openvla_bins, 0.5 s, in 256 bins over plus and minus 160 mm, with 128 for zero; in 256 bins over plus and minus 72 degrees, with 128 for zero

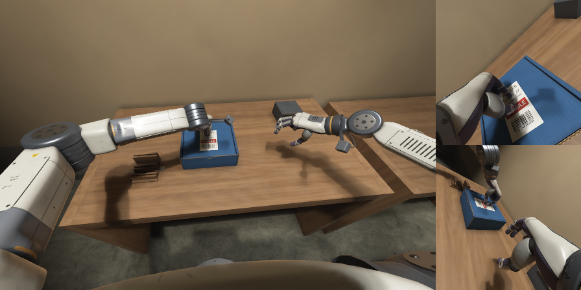R 255 -31 598, -30 43 85, -75 -66 7, 60, tips 15 9 124, 24 84 125, 6 84 125, -10 40 66, -21 39 59. L -42 -42 692, 2 63 78, -5 78 -63, 5, tips 14 -32 124, 16 -61 126, 6 -44 74, -10 -40 66, -21 -39 60. Base. Camera 1377, 0 -65 -76

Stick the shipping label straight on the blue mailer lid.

193 107 101 106 155 120 160 128 128 128 128 128 128 128 128 128 128 128 128 128 128 128 128 128 128 128 128 128 15 129 128 128 128 128 128 128 128 128 128 128 128 128 128 128 128 128 128
